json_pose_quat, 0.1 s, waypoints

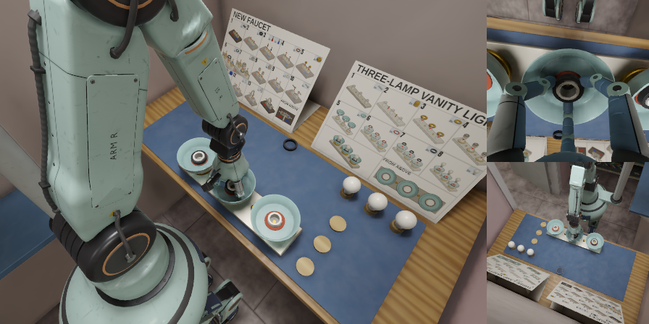R 270 17 93, 0 0 -100, 39 92 0, 43, tips 0 -29 146, 26 14 146, -25 15 146. Base. Camera 41 -279 743, 39 42 -82, 69 -72 -4
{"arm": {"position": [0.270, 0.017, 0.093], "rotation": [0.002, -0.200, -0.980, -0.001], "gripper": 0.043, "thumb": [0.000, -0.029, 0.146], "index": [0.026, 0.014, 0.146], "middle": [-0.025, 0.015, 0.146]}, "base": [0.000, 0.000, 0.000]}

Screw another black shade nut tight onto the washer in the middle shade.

{"arm": {"rotation": [0.003, -0.621, -0.784, 0.000], "gripper": 0.028, "thumb": [0.000, -0.012, 0.139], "index": [0.005, 0.004, 0.136], "middle": [-0.004, 0.002, 0.136]}}
